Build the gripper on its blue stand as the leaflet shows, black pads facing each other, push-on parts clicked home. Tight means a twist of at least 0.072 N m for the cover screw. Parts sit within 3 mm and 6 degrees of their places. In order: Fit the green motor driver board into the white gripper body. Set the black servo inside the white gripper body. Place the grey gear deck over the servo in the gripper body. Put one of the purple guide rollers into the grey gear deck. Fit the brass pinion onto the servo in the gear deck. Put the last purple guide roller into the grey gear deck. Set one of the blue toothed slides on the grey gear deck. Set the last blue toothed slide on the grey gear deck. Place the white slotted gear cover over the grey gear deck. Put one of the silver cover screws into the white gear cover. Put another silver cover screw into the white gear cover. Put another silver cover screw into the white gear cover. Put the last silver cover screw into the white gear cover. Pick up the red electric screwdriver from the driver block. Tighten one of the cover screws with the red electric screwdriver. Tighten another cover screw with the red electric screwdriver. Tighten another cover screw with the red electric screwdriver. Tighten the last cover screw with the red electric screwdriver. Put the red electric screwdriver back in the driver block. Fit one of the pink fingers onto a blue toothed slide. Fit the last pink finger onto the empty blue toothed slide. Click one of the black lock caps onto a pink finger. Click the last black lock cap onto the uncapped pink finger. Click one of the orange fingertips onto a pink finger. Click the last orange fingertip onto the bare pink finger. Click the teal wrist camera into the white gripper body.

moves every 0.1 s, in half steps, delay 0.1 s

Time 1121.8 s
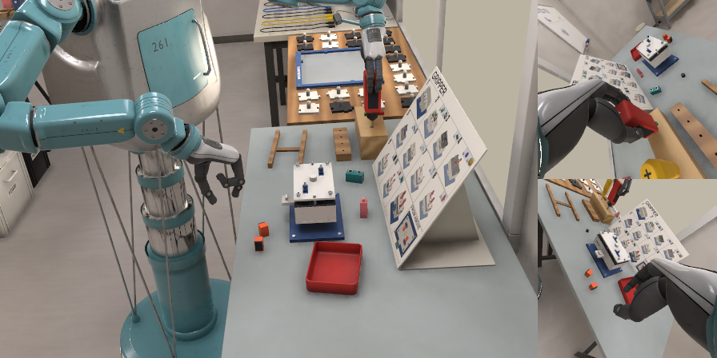C531 R465653495501600500592500540017t515524624i515569625m507544574e373596475 L553653616500600500495500600039t515480624i524428625m507426625e504607689

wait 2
L500490500
L500482500
L500472500
L500466500
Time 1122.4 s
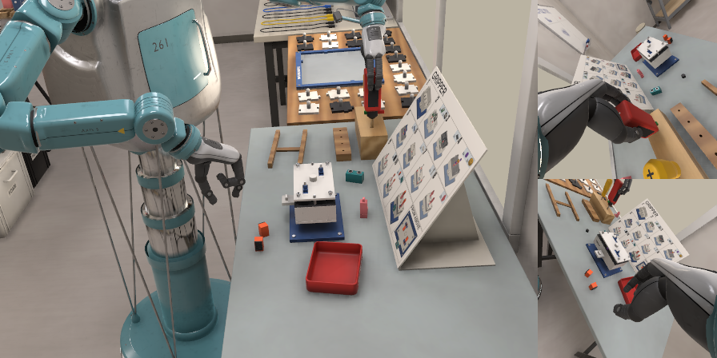C531 R465653495500600500592500540017t515524624i515569625m507544574e373596475 L553650616500600501495499600039t515480625i524428625m507426625e504605690

L500452500
L500440500
L500434500
L499436498
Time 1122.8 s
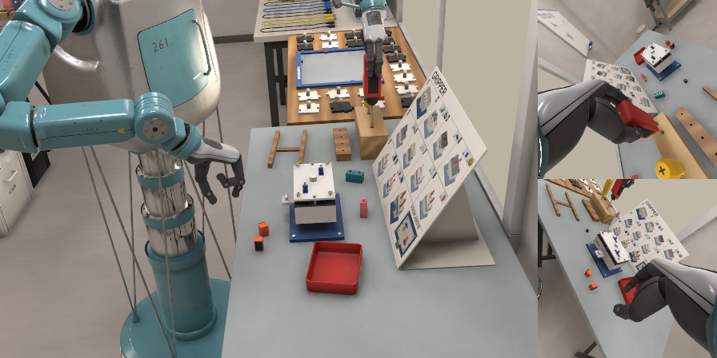C531 R465653495500600500592500540017t515524624i515569625m507544574e373596475 L553638616500600500495500600039t515480625i524428625m507426625e506602690

L495446491
L487456479
L476464457500502500500
L466468437500504500500
